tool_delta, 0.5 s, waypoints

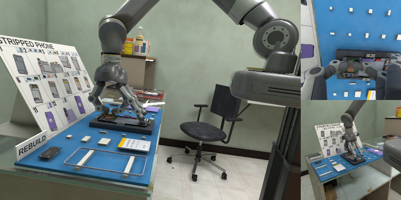R -123 199 646, 3 100 0, 99 -3 -11, 7, tips 0 -17 158, 30 117 164, 0 14 160, -30 116 164. Base. Camera 240, 2 21 98, 100 -10 0

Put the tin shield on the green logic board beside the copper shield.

R500499506500500500498t500501499i500501499m500499500r500500500 B500500500
